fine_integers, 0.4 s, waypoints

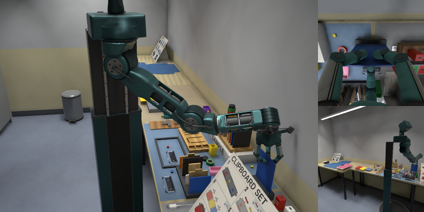R 356 526 956, 3 17 -99, 76 -64 -8, 14, tips 0 -17 150, 12 7 150, -13 7 150. Base. Camera 1028 -182 1569, -86 31 -40, 33 94 1
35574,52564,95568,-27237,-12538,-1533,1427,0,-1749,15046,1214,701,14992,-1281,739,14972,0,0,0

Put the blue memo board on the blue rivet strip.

35596,52517,95512,-27294,-12596,-1518,2519,0,-1967,15253,1726,950,15332,-1745,1040,15330,0,0,0
